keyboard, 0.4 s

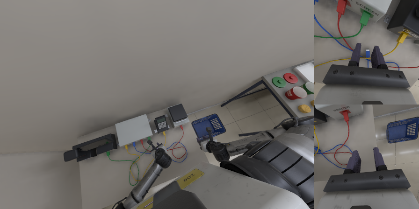R 308 764 35, -14 91 40, 95 0 33, 36. L -6 833 -12, -24 90 37, 84 0 55, 30. Camera 925, 0 93 36, 100 0 0

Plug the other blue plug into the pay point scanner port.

L> d31 f14 s18 q10
